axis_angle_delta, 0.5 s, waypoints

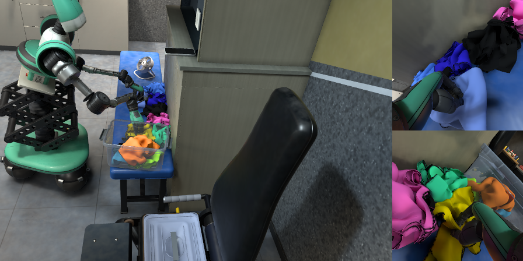R 548 -229 18, 0 0 -100, 27 -96 0, 1, tips 17 35 125, 21 52 126, 8 51 126, -13 48 122, -28 86 110. L 602 128 22, 0 -1 -100, -100 4 0, 0, tips 15 -36 125, 21 -50 126, 5 -50 126, -13 -48 122, -27 -49 109. Base. Camera 247 -1902 1300, 31 75 -59, 95 -30 11

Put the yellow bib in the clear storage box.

right position: -0.4 -1.6 19.4; rotation: 0.01 -0.06 1.00 7.0; gripper: 0.0; thumb: 0.5 4.1 -2.4; index: -0.3 -2.4 -1.3; middle: -0.4 -1.2 -0.7; ring: 0.0 -0.1 0.0; little: 0.0 0.2 0.0
left position: 0.0 -1.0 20.0; rotation: 0.03 -0.04 -1.00 5.9; thumb: 0.6 -4.3 -2.5; index: -0.3 2.4 -1.3; middle: 0.0 1.3 -0.8; ring: 0.0 0.0 0.0; little: 0.0 0.0 0.0
base: 0.0 0.0 0.0
